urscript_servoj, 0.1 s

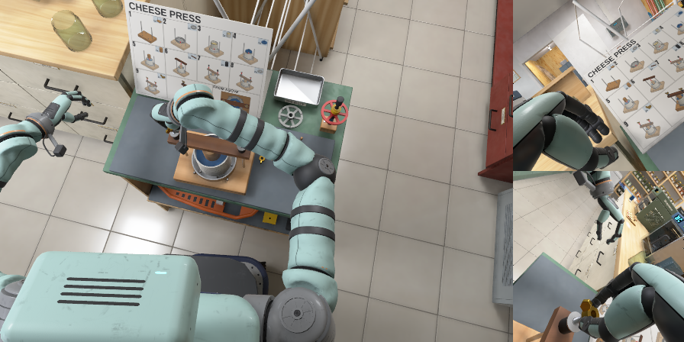R joints 76 23 -46 94 93 -91 35, 477 84 255, 1 1 -100, 39 92 1, 5, tips 13 26 104, 14 52 106, 6 37 57. L joints 18 71 -12 110 72 -39 34, 537 332 204, 37 -28 -89, -89 17 -42, 15, tips 13 -25 104, 18 -53 105, 4 -53 105. Torso joints 258. Base. Camera 132 -151 1069, 29 2 -96, 6 -100 0
servoj([1.3239, 0.4081, -0.8051, 1.6367, 1.6309, -1.5922, 0.6111]) # right
rq_move(238) # right
set_thumb([0.013, 0.026, 0.104]) # right
set_index([0.014, 0.052, 0.106]) # right
set_middle([0.006, 0.037, 0.057]) # right
servoj([0.3140, 1.2398, -0.2065, 1.9204, 1.2492, -0.6812, 0.5972]) # left
rq_move(207) # left
set_thumb([0.013, -0.025, 0.104]) # left
set_index([0.018, -0.053, 0.105]) # left
set_middle([0.004, -0.053, 0.105]) # left
set_torso([0.258])
set_base([0.000, 0.000, 0.0000])

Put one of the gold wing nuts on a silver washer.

servoj([1.3131, 0.4092, -0.8054, 1.6446, 1.6193, -1.5847, 0.6074]) # right
rq_move(255) # right
set_thumb([0.014, 0.031, 0.103]) # right
set_index([0.014, 0.047, 0.104]) # right
set_middle([0.006, 0.036, 0.057]) # right
rq_move(206) # left
set_base([0.000, 0.000, -0.0001])
